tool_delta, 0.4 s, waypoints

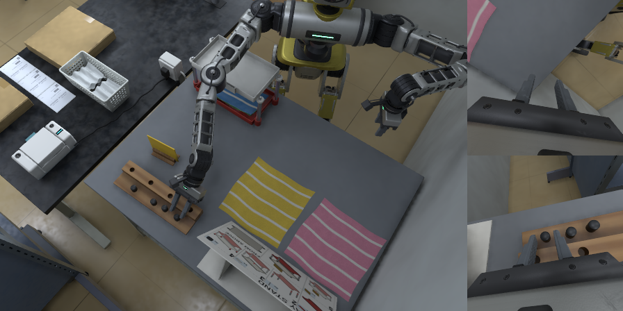R -197 1187 386, -41 70 -59, -82 0 57, 34. L 474 1023 622, 0 100 0, 16 0 99, 41. Base. Camera 1236, -1 89 45, 100 1 0

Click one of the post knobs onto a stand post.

R492499522501501500500 B500500500
